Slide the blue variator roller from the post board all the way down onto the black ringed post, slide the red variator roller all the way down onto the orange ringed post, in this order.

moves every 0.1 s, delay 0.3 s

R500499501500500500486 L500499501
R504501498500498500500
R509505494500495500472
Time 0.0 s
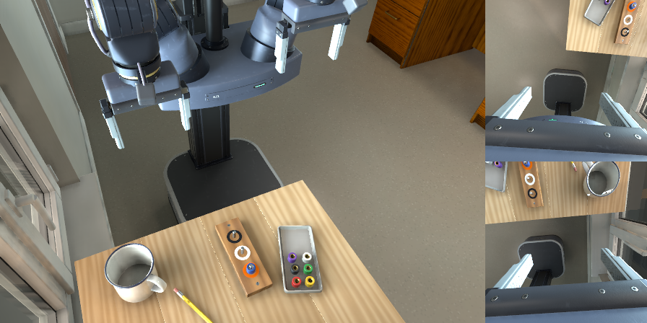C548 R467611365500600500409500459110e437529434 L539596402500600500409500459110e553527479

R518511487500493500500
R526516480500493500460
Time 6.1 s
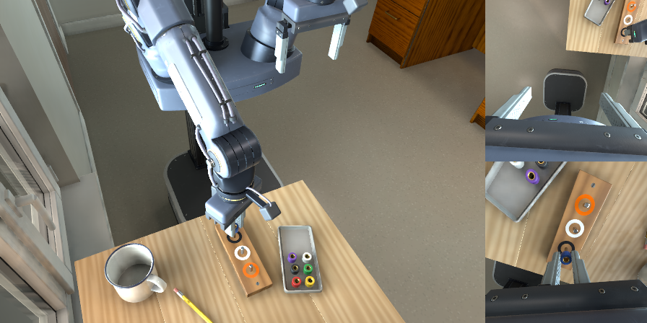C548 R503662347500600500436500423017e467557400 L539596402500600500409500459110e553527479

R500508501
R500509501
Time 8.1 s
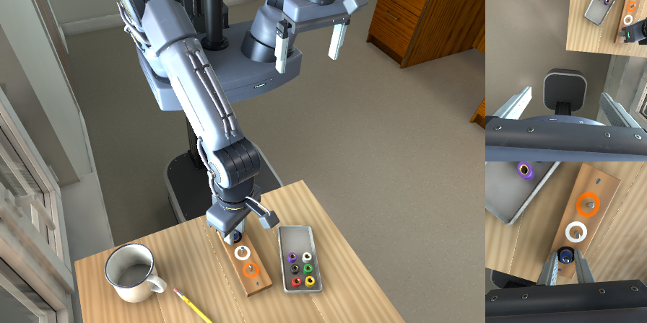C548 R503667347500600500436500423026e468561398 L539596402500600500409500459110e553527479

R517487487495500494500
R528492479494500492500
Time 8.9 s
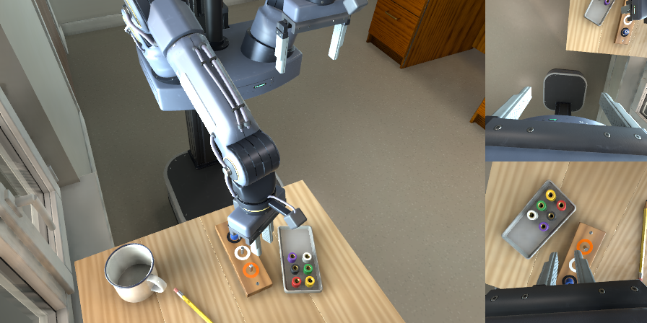C548 R519658334514598489436500423026e470562398 L539596402500600500409500459110e553527479

R521503483493500492500
R511503491494501494500
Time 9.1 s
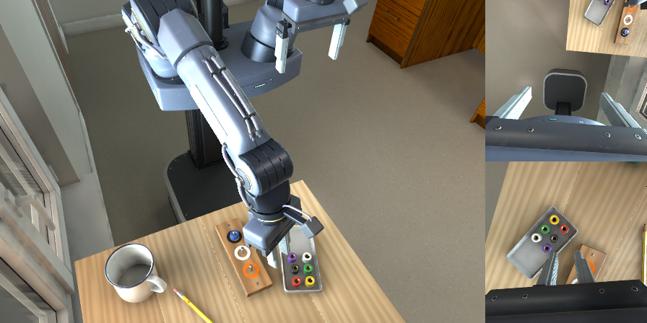C548 R527658328519597485436500423026e474568396 L539596402500600500409500459110e553527479

R505502496496501496500
hold
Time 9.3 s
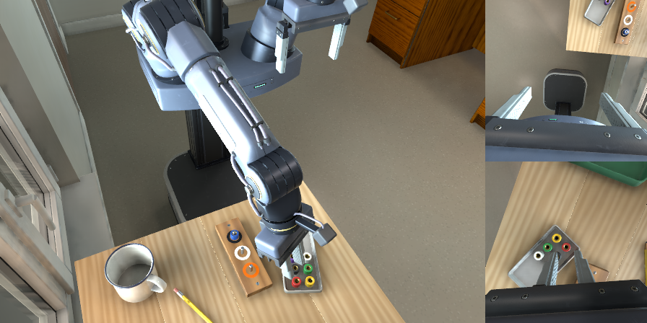C548 R533659323525595480436500423026e476573394 L539596402500600500409500459110e553527479

hold
hold
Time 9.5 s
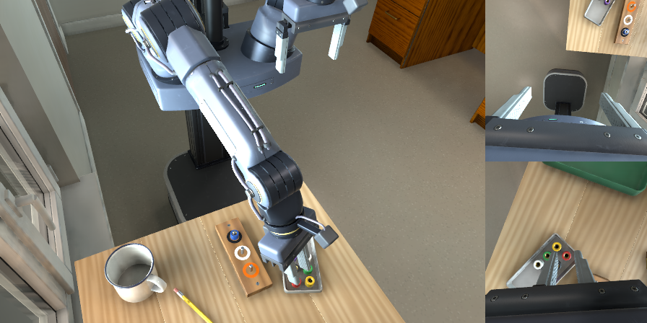C548 R535660321528593476436500423026e476574394 L539596402500600500409500459110e553527479

R500510502499497499500
R501520502498496497500
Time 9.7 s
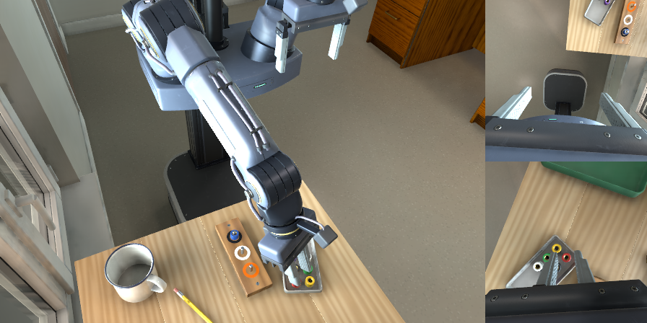C548 R535660321529593476436500424026e476574394 L539596402500600500409500459110e553527479

R500521502 L500500501
R500513502499499499500
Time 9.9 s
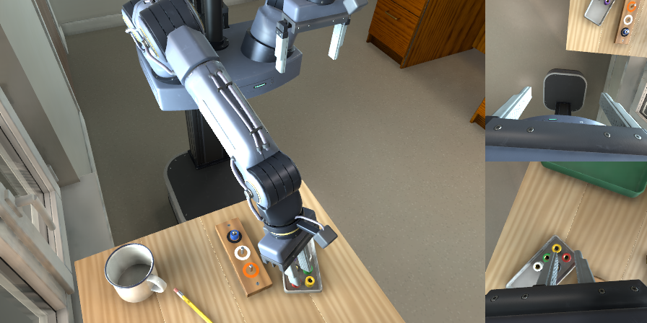C548 R535660321529593476436500423026e476574394 L539596402500600500409500459110e553527479

R500506501
R500503501
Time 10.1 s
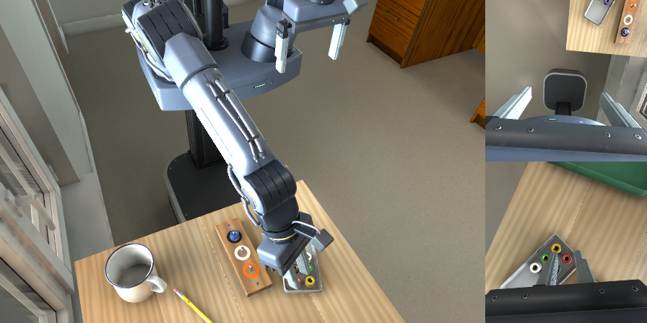C548 R535665321532591475438500421026e475576393 L539596402500600500409500459110e553527479

hold
hold
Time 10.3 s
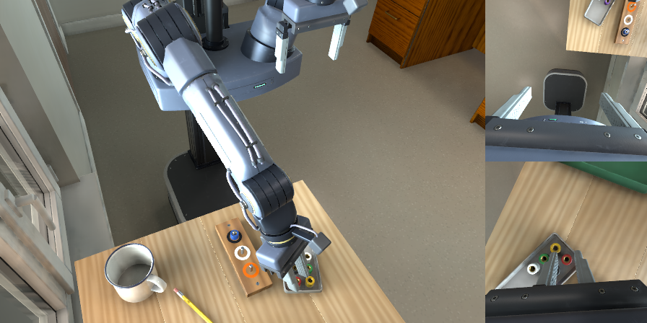C548 R535668322532591475439500421026e475577392 L539597402500600500409500459110e553527479

R500499501500500500474
hold
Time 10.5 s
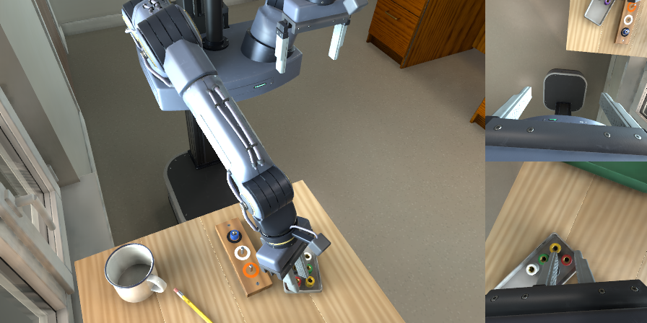C548 R535668321532591475439500421026e475578392 L539597402500600500409500459110e553527479

hold
hold
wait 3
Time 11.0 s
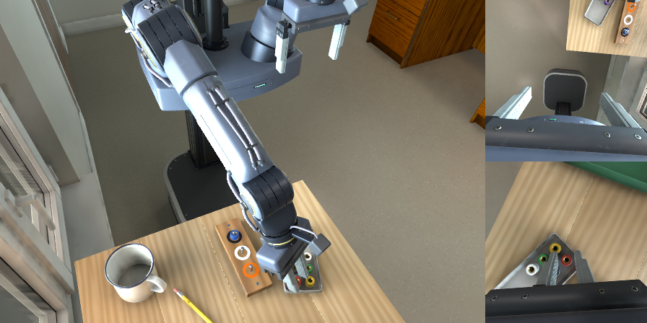C548 R535668321532591475439500421026e475578392 L539597402500600500409500459110e553527479

hold
R499495501
